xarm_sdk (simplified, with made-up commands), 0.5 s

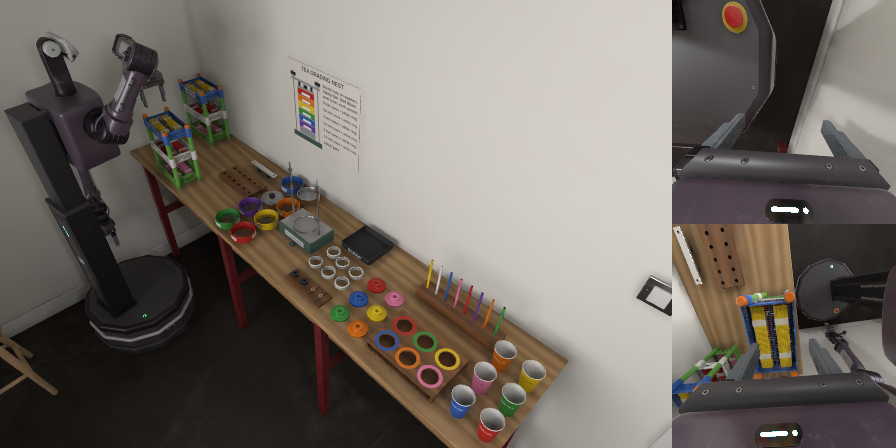R 357 -55 1197, 1 0 -100, -98 20 -1, 70. L 74 293 393, 0 0 -100, 0 100 0, 110. Base. Camera -569 -1814 2101, 58 48 -66, 63 -78 0
right.set_servo_cartesian([357.4, -55.2, 1197.2, -179.4, -0.1, -101.4])
right.set_gripper_position(544)
left.set_servo_cartesian([74.0, 293.2, 392.8, -179.9, -0.1, -180.0])
left.set_gripper_position(850)
base.move(0.0, 0.0, 0.0)

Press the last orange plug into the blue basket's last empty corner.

right.set_servo_cartesian([346.2, -43.0, 1212.0, -179.6, 0.1, -101.3])
right.set_gripper_position(850)
left.set_servo_cartesian([74.1, 293.5, 392.8, -180.1, -0.1, -180.0])
